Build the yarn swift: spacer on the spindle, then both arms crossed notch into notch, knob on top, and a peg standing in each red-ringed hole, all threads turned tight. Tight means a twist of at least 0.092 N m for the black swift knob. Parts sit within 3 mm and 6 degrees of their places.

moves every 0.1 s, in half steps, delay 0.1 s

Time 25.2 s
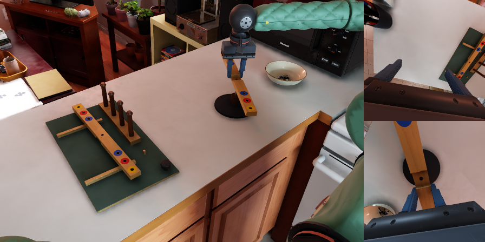C538 R555656514500600500400500491033e682600515 L373605397500600500573500569110e432580288

R506510500e492500503
R502502498
hold
hold
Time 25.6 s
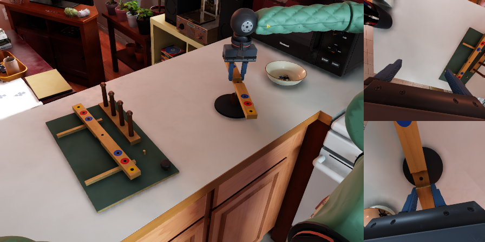C538 R555658514500600500400500492033e683600514 L373605397500600500573500569110e432580288

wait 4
R500498498
hold
hold
R502496498
hold
hold
hold
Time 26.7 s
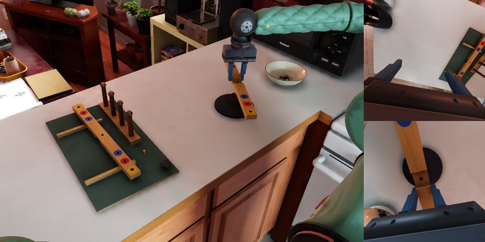C538 R555658514500600500400500492033e682600515 L373605397500600500573500569110e432580288

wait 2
R502504500
R502512500
R504518500
R504518500
R502516498
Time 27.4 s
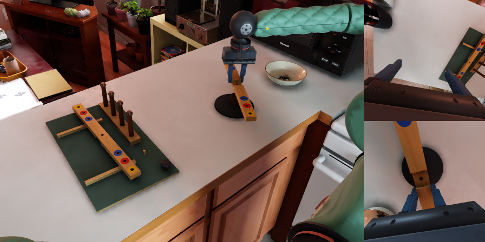C538 R555662514500600500400500492033e682601515 L373605397500600500573500569110e432580288

R502516498
R502522498
R502526500
R502524500
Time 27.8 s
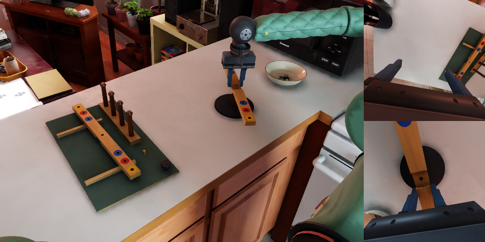C538 R555666514500600499400500491033e682603516 L373604397500600500573500569110e432579288

R502530500e486504505
hold
R502520498
hold
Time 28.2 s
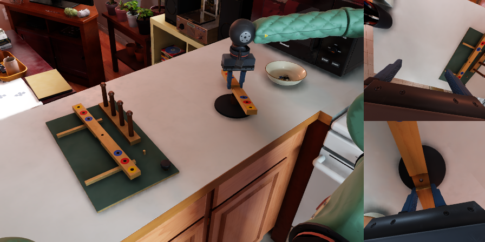C538 R555667514500600499400500492033e682603516 L373605397500600500573500569110e431580288

hold
R502512498
R502504498
R502488498
R502472498
R502458498
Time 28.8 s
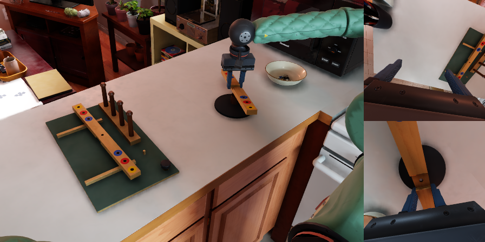C538 R555666514500600500400500492033e682603515 L372605397500600500573500569110e432580288

R504456498
R504464498
R502476498
R502488500
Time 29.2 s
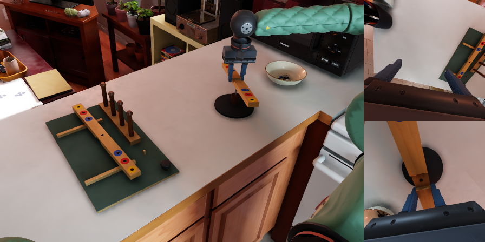C538 R555659514500600500400500492033e682601515 L373604397500600500573500569110e432580288

R502494500
hold
hold
hold
hold
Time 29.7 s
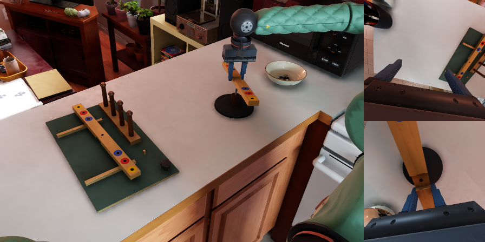C538 R555658514500600500400500492033e682601515 L373605397500600500573500569110e432580288

hold
R502498498502500500500
R502498498504500502500e488490501
R502498500508500501500e488490501
R502496500512500501500
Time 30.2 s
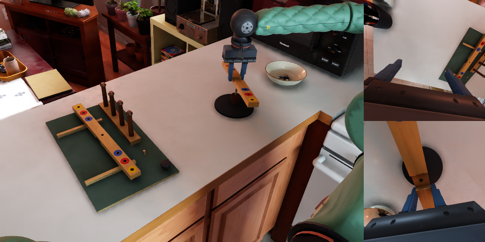C538 R555659514500600503400500492033e683599514 L373605397500600500573500569110e432580288

R500496500516500501500
R500496500518500503500
R502498500518500503500
R502498500514500501500
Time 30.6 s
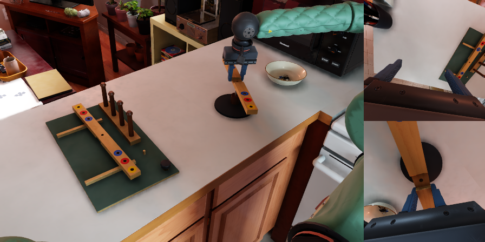C538 R555659514499599516400500492033e683599514 L373605397500600500573500569110e432580288

R502498500508500501500
R502498500504500502500
R502498500502500500500
hold
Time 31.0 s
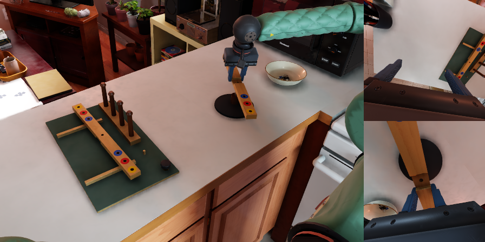C538 R555659514498598520400500492033e682598514 L373605397500600500573500569110e432580288

R502496498
hold
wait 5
R502504498
R502512498
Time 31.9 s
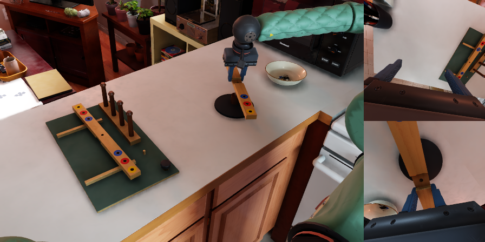C538 R555659514499598520400500492033e682598514 L373605397500600500573500569110e432580288

R504516500
R504518500
R502518498
R502518498
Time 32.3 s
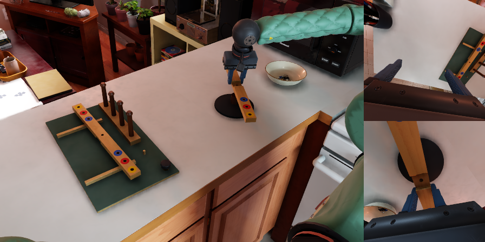C538 R555663514499598520400500492033e682600515 L373605397500600500573500569110e432580288

R502520498e486502505
R504524500e486504505
R502524498e486506507
R502520498
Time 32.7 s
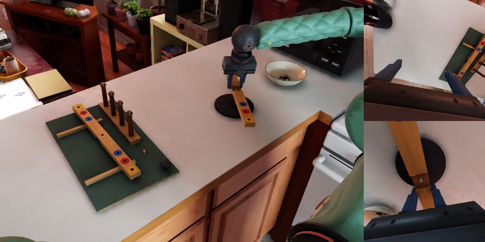C538 R555668514499598520400500492033e682601515 L373605397500600500573500569110e432580288

hold
R502500500
hold
hold
R502498500500500500515
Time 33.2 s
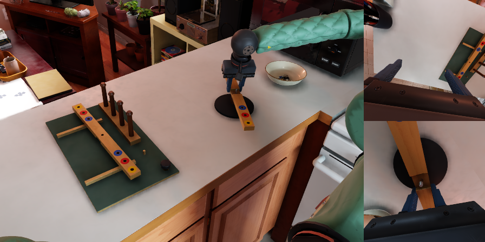C538 R555670514499598520400500492033e682602515 L373605397500600500573500569110e432579288

hold
hold
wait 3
R504488498
R504476498
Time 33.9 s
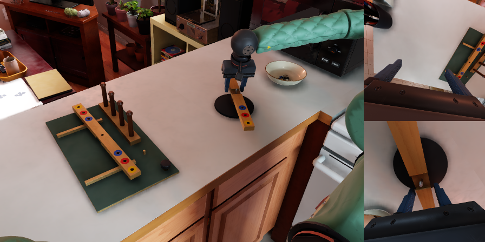C538 R555670514499598520400500492048e682602515 L373605397500600500573500569110e432579288

R502458498
R500440498
R498416498e487466493
R492406495500498500500
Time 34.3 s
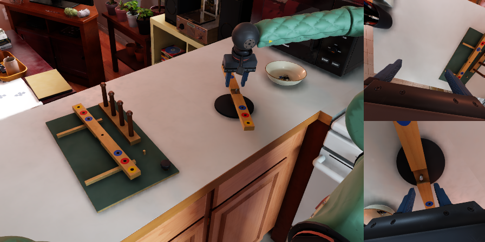C538 R555661514499598520400500492048e682598514 L373605397500600500573500569110e432580288

R460418479500494500500
R427446465498490498500
R405470457496488496500e384454510
R396480453494486496500e378456507
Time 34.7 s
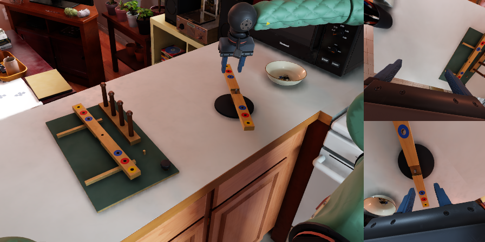C538 R542646508499598518401501485048e668589515 L373605397500600500573500569110e432580288

R398486451496486498500e380466505
R402488453496486498500e382476503
R404490453496486498500e380482499
R402494453494486498500e379488497
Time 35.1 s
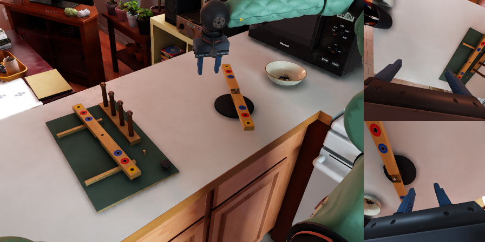C538 R523644500499599515403503477048e645582514 L372605397500600500573500569110e432580288

R400496453494486498500e379494493
R398496453496486498500e379498489
R400498453496486500500e383502484
R404496455496486500500e386504482
